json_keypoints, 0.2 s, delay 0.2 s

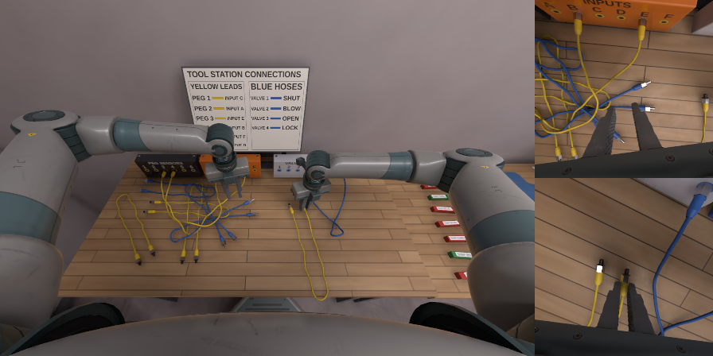R 499 -151 30, 0 0 -100, 28 -96 0, 12. L 505 122 117, -1 0 -100, 23 -97 0, 29. Base. Head 0 52. Camera 132 0 701, 61 0 -79, 0 -100 0
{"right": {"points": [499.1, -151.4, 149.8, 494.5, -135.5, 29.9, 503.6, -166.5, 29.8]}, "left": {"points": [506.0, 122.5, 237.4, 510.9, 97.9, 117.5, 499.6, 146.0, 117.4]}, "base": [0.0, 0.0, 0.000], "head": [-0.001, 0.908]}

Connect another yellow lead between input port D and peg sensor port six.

{"right": {"points": [481.2, -211.1, 228.1, 478.8, -200.9, 108.1, 482.6, -220.6, 108.1]}, "left": {"points": [503.2, 56.1, 228.0, 508.9, 31.9, 108.0, 497.1, 79.9, 108.0]}, "base": [-0.2, 0.0, 0.000]}
